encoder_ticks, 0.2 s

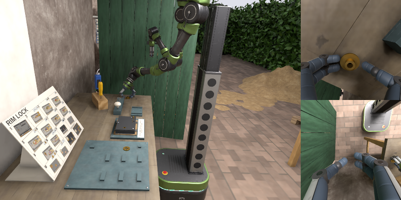R joints 37 0 138 -30 -107 -149, 324 -470 303, -1 0 -100, -8 100 0, 16, tips 0 -17 146, 12 16 147, -12 16 146. L joints -43 22 53 -43 -69 -91, 509 -77 -9, 2 1 -100, 84 54 3, 45, tips 0 32 129, 12 -31 130, -12 -31 130. Torso joints 789. Base. Camera 339 1507 616, -2 -93 -37, -100 -1 6
2466,2051,3615,1703,834,357,16,0,-17,146,12,16,147,-12,16,146,1559,2296,2653,1556,1263,1018,45,0,32,129,12,-31,130,-12,-31,130,789,0,0,2048

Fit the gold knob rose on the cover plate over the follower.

2465,2052,3615,1702,833,357,16,0,-17,146,12,16,147,-12,15,146,1559,2297,2649,1555,1265,1020,37,0,27,129,12,-25,130,-12,-26,130,789,0,0,2048
